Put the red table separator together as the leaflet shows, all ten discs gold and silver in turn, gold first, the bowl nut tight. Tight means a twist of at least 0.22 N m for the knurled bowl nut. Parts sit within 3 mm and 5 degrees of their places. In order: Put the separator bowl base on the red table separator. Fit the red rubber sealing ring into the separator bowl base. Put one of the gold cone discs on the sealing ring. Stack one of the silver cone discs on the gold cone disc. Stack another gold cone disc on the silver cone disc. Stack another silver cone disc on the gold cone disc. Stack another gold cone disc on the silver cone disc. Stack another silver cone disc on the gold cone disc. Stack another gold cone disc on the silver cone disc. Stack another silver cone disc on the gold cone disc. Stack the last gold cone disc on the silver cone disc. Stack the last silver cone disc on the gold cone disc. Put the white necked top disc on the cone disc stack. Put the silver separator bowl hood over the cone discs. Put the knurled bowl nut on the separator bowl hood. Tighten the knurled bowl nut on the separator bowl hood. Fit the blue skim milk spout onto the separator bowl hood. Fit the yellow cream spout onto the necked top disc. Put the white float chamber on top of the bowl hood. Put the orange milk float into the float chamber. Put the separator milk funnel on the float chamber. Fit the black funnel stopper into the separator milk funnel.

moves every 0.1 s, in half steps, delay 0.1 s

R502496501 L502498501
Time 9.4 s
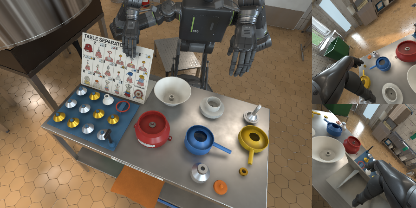C553 R476645452500600500486500401096t515488623i521606624m504606625r487607622l472604602e446656514 L573614386500600500514500599096t515512623i521394624m504394625r487393622l472396602e622623437

R502484501e496486499
R502464501e491464498
R503440503e492444492
R502422501e494432485
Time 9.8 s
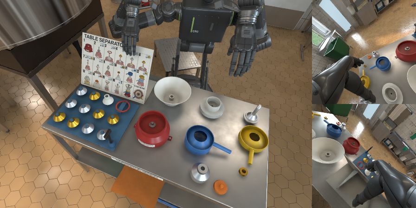C553 R476641452500600500486500401096t515488623i521606624m504606625r487607622l472604602e445653513 L573614386501600500514500599096t515512623i521394624m504394625r487393622l472396602e622623437

R502412501e495424487
R504412501e497416495
R503424503e499426502
R501444504e501452502
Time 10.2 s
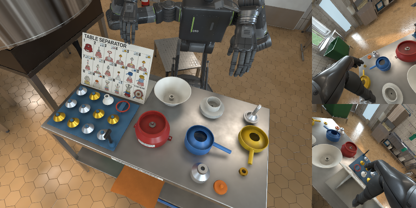C553 R476623452500600501486501401096t515488623i521606624m504606625r487607622l472604602e444636510 L573614386500600500514500599096t515512623i521394624m504394625r487393622l472396602e622623437

R501468504e501476502
R502486501e501490502
hold
hold
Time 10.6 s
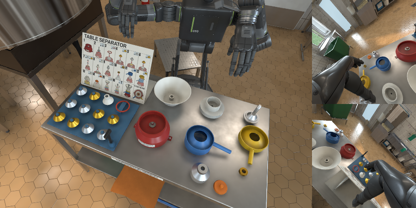C553 R476618452500600500485501401096t515488623i521606624m504606625r487607622l472604602e444629511 L573614386500600500514500599096t515512623i521394624m504394625r487393622l472396602e622623437

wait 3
R505494503
hold
R505496503
hold
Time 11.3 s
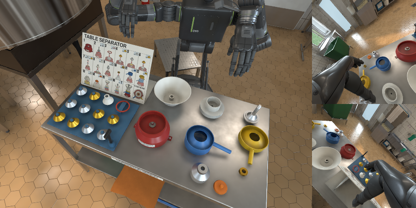C553 R476617452500600500486500401096t515488623i521606624m504606625r487607622l472604602e444629511 L573614386500600500514500599096t515512623i521394624m504394625r487393622l472396602e622623437

hold
E502500
E517500
E545499
E579498
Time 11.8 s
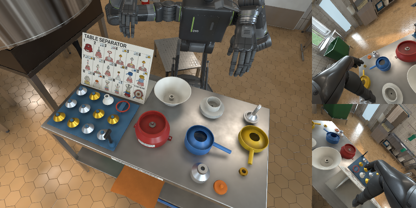C553 R476617452500600500486500401096t515488623i521606624m504606625r487607622l472604602e444629511 L573614386500600500514500599096t515512623i521394624m504394625r487393622l472396602e622623437

E609498
E629497
E635497
E627497
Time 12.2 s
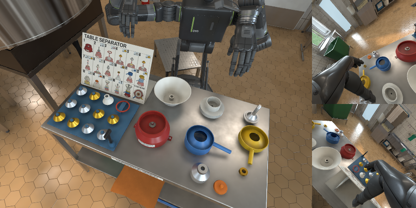C553 R476617452500600500486500401096t515488623i521606624m504606625r487607622l472604602e444629511 L573614386500600500514500599096t515512623i521394624m504394625r487393622l472396602e622623437

E603498
E570499
hold
hold
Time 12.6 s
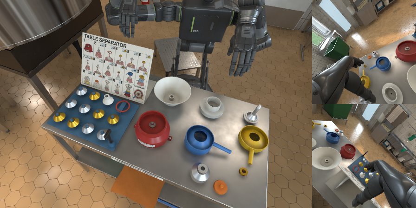C553 R476617452500600500486500401096t515488623i521606624m504606625r487607622l472604602e444629511 L573614386500600500514500599096t515512623i521394624m504394625r487393622l472396602e622623437

hold
hold
hold
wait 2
B500502499
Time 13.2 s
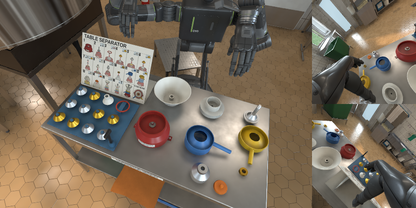C553 R476617452500600500486500401096t515488623i521606624m504606625r487607622l472604602e444629511 L573614386500600500514500599096t515512623i521394624m504394625r487393622l472396602e622623437

B501508498
B502516496
B504525493
B505533490
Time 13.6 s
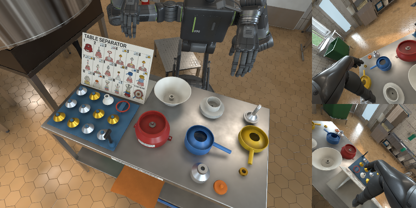C553 R479618452501600500485500401096t515488623i521606624m504606625r487607622l472604602e448629510 L576614385501600500515500599096t515512623i521394624m504394625r487393622l472396602e625623435

B505540489
B506546487
B507551485
B508556483
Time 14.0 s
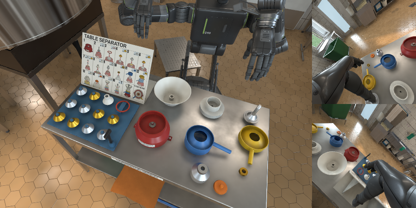C553 R494617450500600500481500402096t515488623i521606624m504606625r487607622l472604602e463629510 L589614379500600500519500598096t515512623i521394624m504394625r487393622l472396602e638623429

B509561482
B510565482
B510568481
L503498502 B510570480
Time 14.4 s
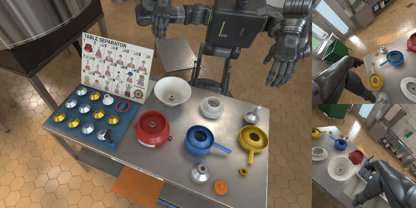C553 R516618447500600500476500403096t515488623i521606624m504606625r487607622l472604602e487629508 L606614371501600500524500597096t515512623i521394624m504394625r487393622l472396602e657623419

B511570480
B511570480
B510568480
B509565481
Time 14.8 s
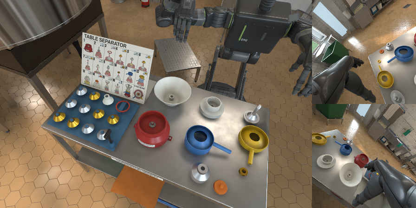C553 R537617443500600500470500404096t515488623i521606624m504606625r487607622l472604602e515629505 L623614362500600500529500596096t515512623i521394624m504394625r487393622l472396602e679623405

B509563482
B509559483
B508555484
B507548486
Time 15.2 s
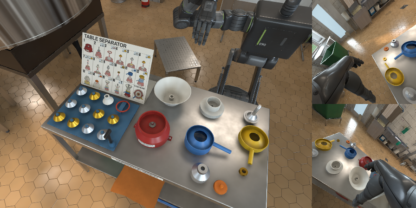C553 R560617436500600500465500407096t515488623i521606624m504606625r487607622l472604602e539629501 L641614351500600500535500594096t515512623i521394624m504394625r487393622l472396602e697623391

B506542488
B505536490
B504528492
B503519494
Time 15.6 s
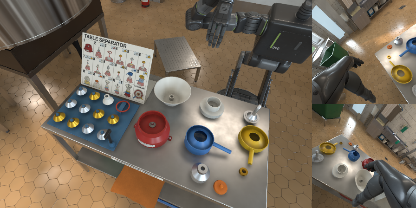C553 R573617432500600500462500408096t515488623i521606624m504606625r487607622l472604602e556629497 L651614344500600500538500592096t515512623i521394624m504394625r487393622l472396602e710623382

B501511496
B500505498
B500503496
B500507490
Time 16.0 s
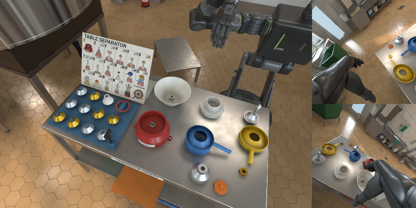C553 R577617431500600500460500408096t515488623i521606624m504606625r487607622l472604602e561629496 L654614342500600500539500592096t515512623i521394624m504394625r487393622l472396602e714623378

B500512482
B501517475
B501522469
B501527462
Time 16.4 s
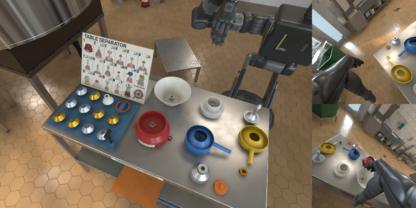C553 R579617436500600500455500411096t515488623i521606624m504606625r487607622l472604602e566629500 L650614342500600500545500589096t515512623i521394624m504394625r487393622l472396602e713623376

B501530456
B501534451
B502538446
B502541440
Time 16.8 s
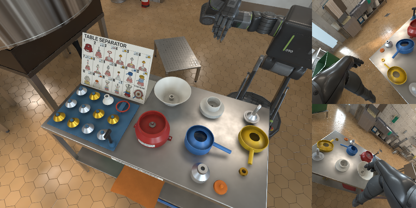C553 R585618447500600500443500418096t515488623i521606624m504606625r487607622l472604602e580629512 L643614345501600500557500582096t515512623i521394624m504394625r487393622l472396602e709623369

B503545435
B503547432
B503550428
B504552425
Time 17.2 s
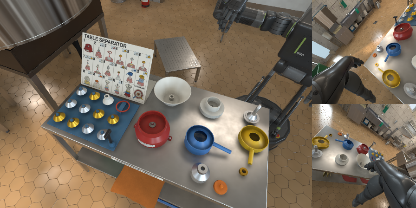C553 R596617461500600500428500431096t515488623i521606624m504606625r487607622l472604602e604629525 L632614349500600500572500569096t515512623i521394624m504394625r487393622l472396602e703623361

B504554421
B504555420
B504557417
B505558416
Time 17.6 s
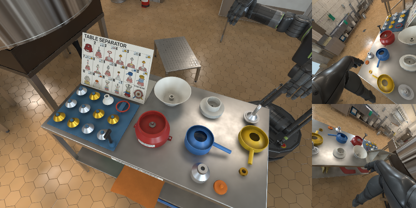C553 R613618475500600500413500450096t515488623i521606624m504606625r487607622l472604602e635629535 L621614358500600500586500550096t515512623i521394624m504394625r487393622l472396602e693623352

B505559415
B504559415
B504558415
B505557417
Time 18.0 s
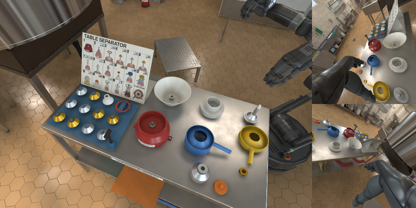C553 R635618485500600500403500474096t515488623i521606624m504606625r487607622l472604602e671629537 L612614369500600500596500526096t515512623i521394624m504394625r487393622l472396602e680623345

B504556420
B504554422
B504552425
B504550427
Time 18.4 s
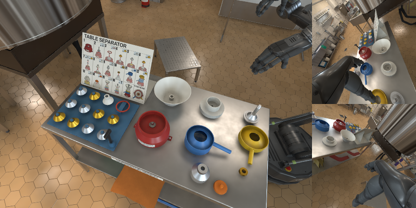C553 R656617489500600500400500498096t515488623i521606624m504606625r487607622l472604602e705629531 L607614381500600500600500502096t515512623i521394624m504394625r487393622l472396602e667623343

B503547431
B502545435
B502541440
B502538445
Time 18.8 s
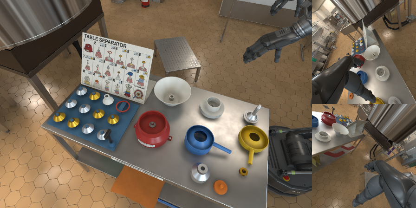C553 R675617488500600500402500518096t515488623i521606624m504606625r487607622l472604602e732629519 L605614393500600499598500482096t515512623i521394624m504394625r487393622l472396602e655623343

B502534451
B501530457
B501526462
B501521469
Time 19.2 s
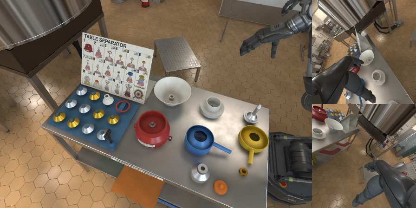C553 R688618485500600500405500533096t515488623i521606624m504606625r487607622l472604602e750629507 L604614402500600499595500468096t515512623i521394624m504394625r487393622l472396602e646623344

B500517476
B500513482
B500508489
hold
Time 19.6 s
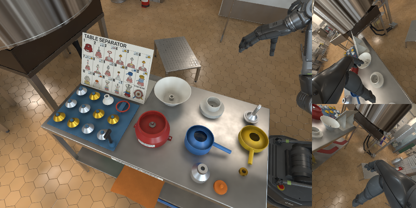C553 R694617483500600500408500539096t515488623i521606624m504606625r487607622l472604602e758629499 L605614405500600500592500461096t515512623i521394624m504394625r487393622l472396602e642623346

B500504499
B500510500
B500518500
B500526501
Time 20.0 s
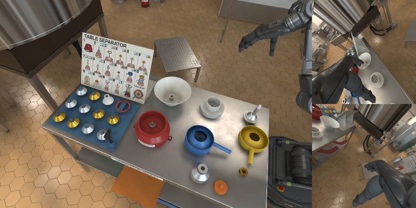C553 R693618481500600499408500539096t515488623i521606624m504606625r487607622l472604602e758629497 L604614404500600499592500461096t515512623i521394624m504394625r487393622l472396602e641623344

B500534500
B500541500
B500547500
B500552500
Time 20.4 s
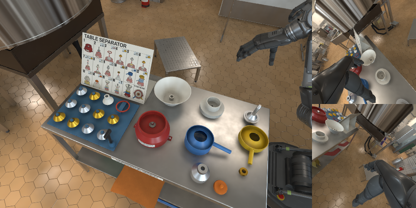C553 R687617466500600500408500539096t515488623i521606624m504606625r487607622l472604602e752629484 L597614388500600500592500461096t515512623i521394624m504394625r487393622l472396602e635624331

B500558499
B500562499
B500565500
B500567500
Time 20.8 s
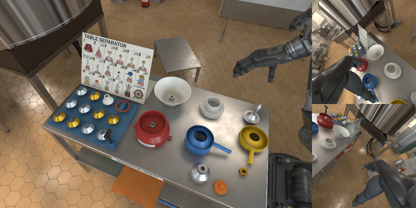C553 R677617442500600500408500539096t515488623i521606624m504606625r487607622l472604602e742629461 L587614365500600500592500461096t515512623i521394624m504394625r487393622l472396602e626623308

B500569500
B500571500
B500572500
B500571500
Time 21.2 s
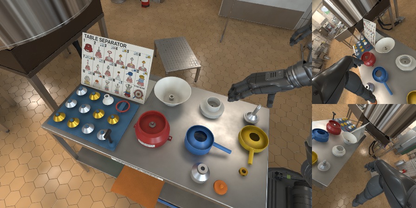C553 R665617414500600500408500539096t515488623i521606624m504606625r487607622l472604602e731629433 L576614337500600500592500461096t515512623i521394624m504394625r487393622l472396602e614623281

B500570500
B500567499
B500563499
B500560500
